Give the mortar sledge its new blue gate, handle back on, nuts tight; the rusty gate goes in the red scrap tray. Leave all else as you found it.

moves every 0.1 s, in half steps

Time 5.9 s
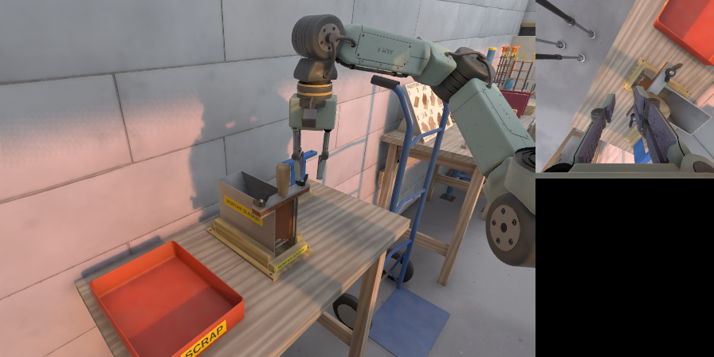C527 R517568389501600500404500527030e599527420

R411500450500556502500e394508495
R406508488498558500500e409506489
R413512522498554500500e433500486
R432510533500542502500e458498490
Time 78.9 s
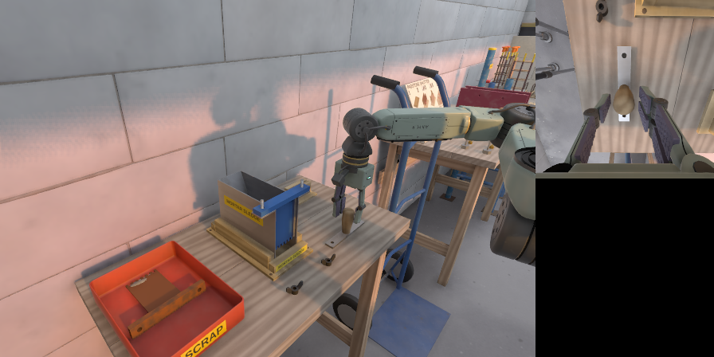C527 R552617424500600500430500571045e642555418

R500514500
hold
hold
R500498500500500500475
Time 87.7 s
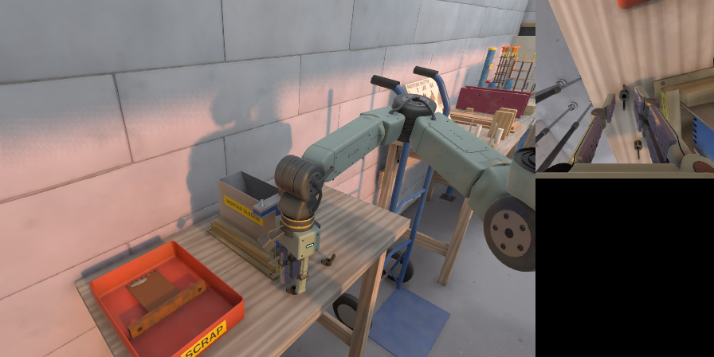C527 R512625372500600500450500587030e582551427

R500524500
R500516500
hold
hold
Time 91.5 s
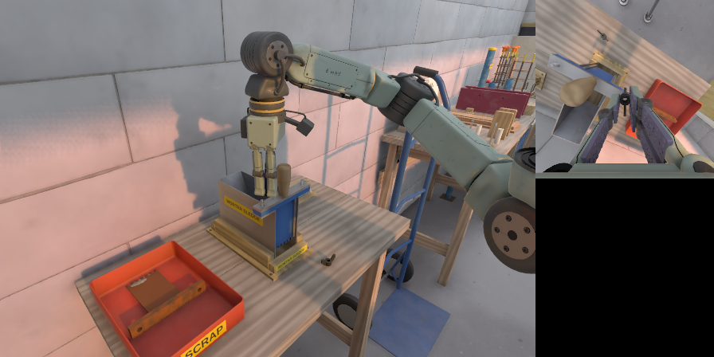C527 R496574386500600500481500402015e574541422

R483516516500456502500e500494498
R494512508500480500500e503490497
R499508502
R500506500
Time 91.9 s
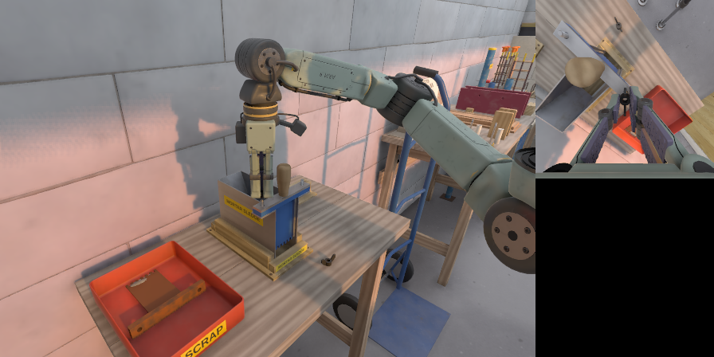C527 R494577388500600500501500400015e574540422

hold
hold
hold
R500504500
R500508500
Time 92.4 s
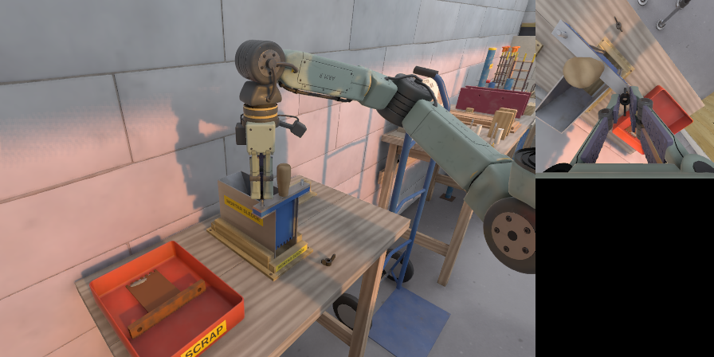C527 R494577388500600500501500400015e574540422

R500510500
R500510500
R500510500
R500512500
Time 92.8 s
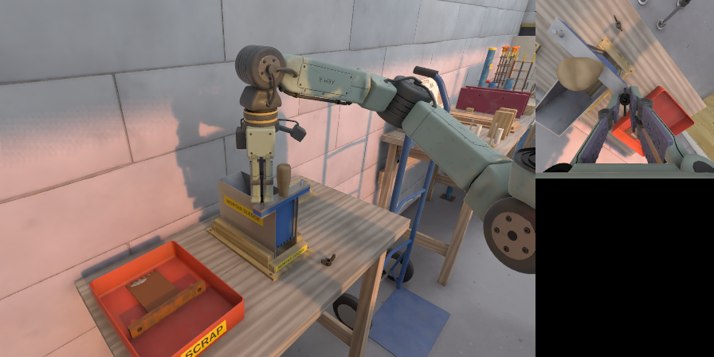C527 R494579388500600500501500400015e574541422

R500512500
R500510500500506500500
R500506500500546500500
R500504500500588500500
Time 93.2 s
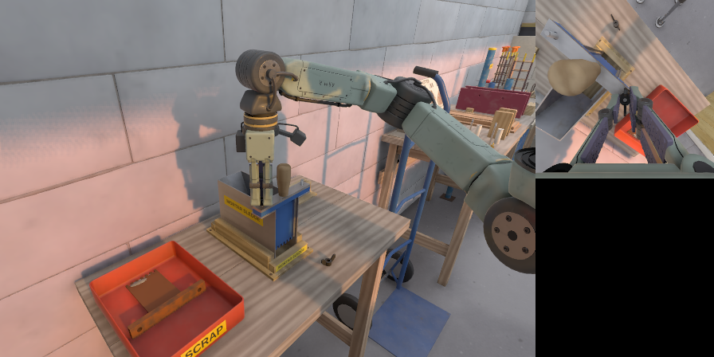C527 R494581388500600500489500401015e575541423

R502504500500612500500
R502504500500616500500
R502504500500618500500
R502504500500616500500e505484495
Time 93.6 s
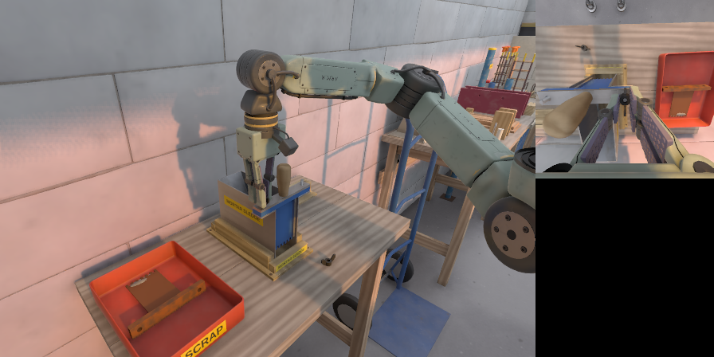C527 R494581388500600500420500440015e577534420

R500504500500614500500e501494498
R500504500500608500500e499506502
R500504500500572500500
R500504500500528500500
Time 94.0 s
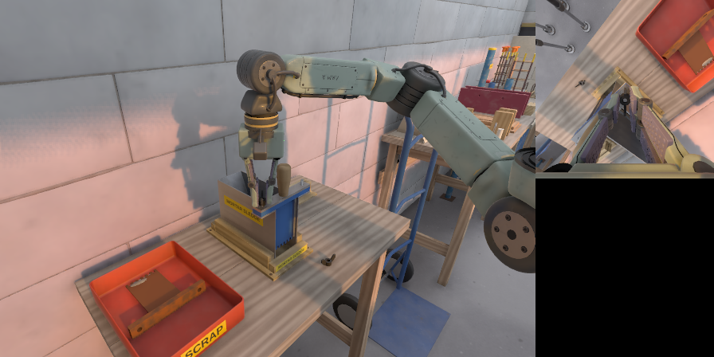C527 R494581388500600500400500505015e577534420

hold
hold
R500504500500500500515
hold
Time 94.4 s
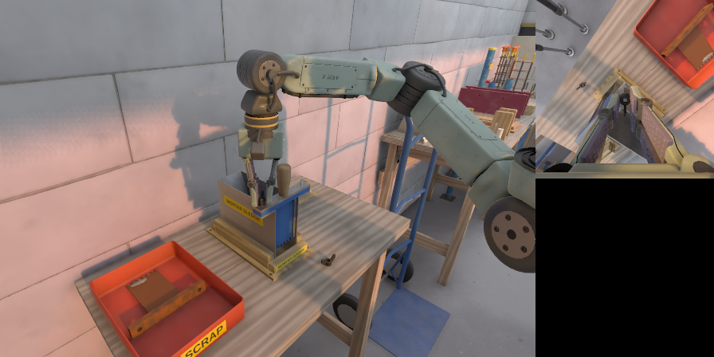C527 R494581388500600500400500508015e578534420

hold
R500500500
hold
hold
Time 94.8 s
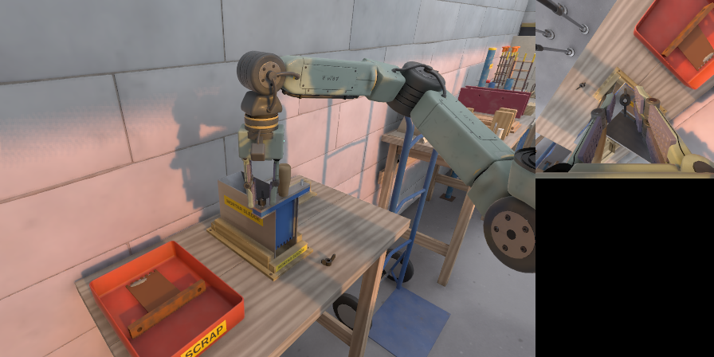C527 R494581388500600500400500508030e578534420

R497500497500500500514
R486500479500496500500
R474498463500492500500
R460498464500490500500
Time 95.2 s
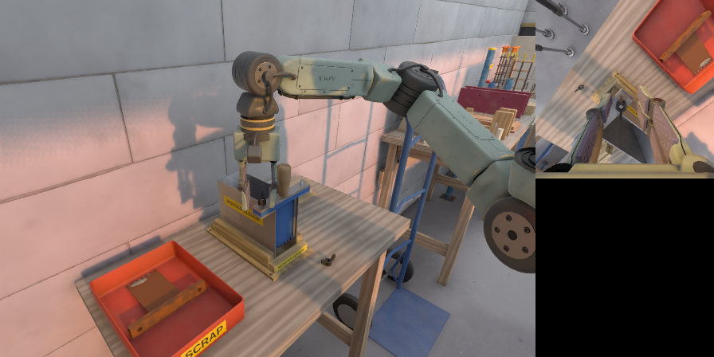C527 R492581384500600500400500505043e574534419

R454500480500490500500
R453502503500488500500
R458502523500488500500
R473502540500490500500
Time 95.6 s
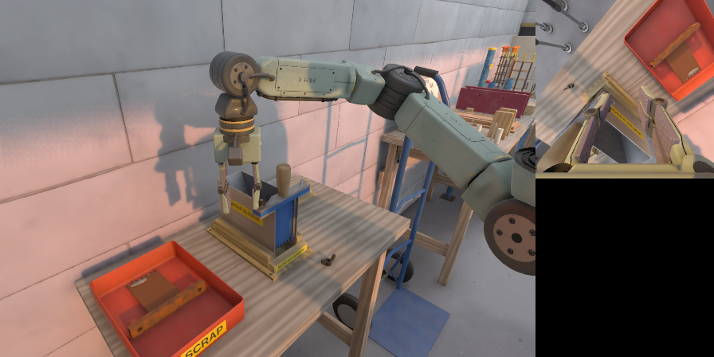C527 R482581384501600500400501497044e565535417

R491502548500490500500
R512500549500490502500
R530500540500490502500
R544500520500488500500
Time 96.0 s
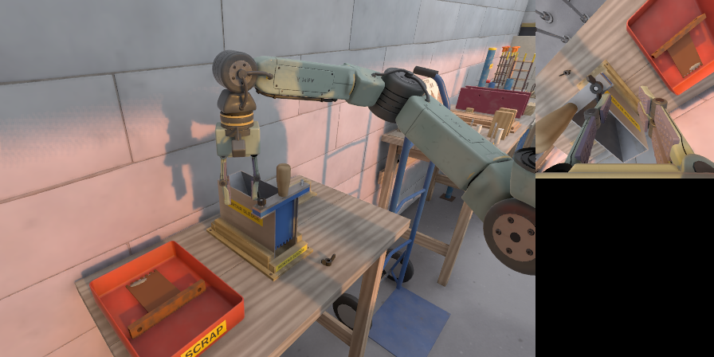C527 R484581393500600500401500490043e569537419

R547502499500488500500
R544500477500490500500
R536500460500490500500
R516500449500488500500
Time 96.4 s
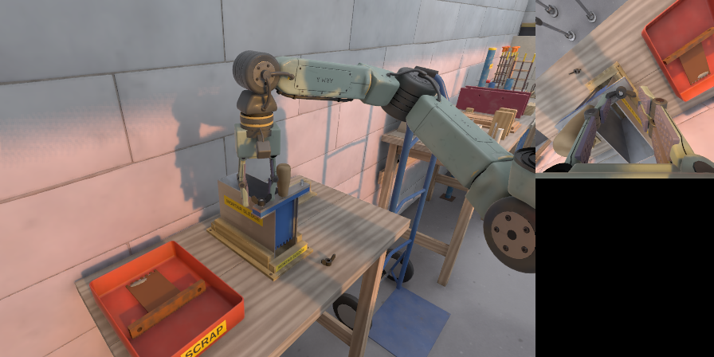C527 R493581389499600500402499482043e576537421

R497500445500488498500
R476500452500490498500
R461500466500490500500
R452500489500490500500
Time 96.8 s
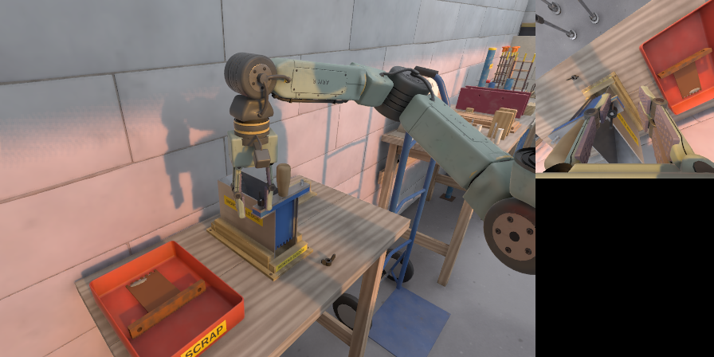C527 R489582380500600500403500474044e569536419

R453500510498490500500
R464500529498490500500
R478502545500490500500
R498502550500488502500
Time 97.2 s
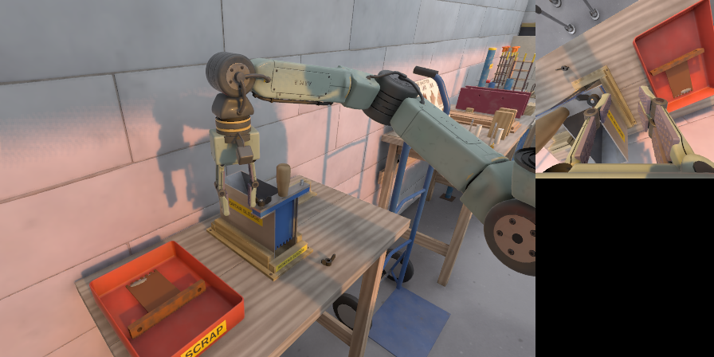C527 R482581385501600500406500467044e564538417

R517502545500488502500
R536500530500490500500
R547500513502490500500
R550500492502488500500
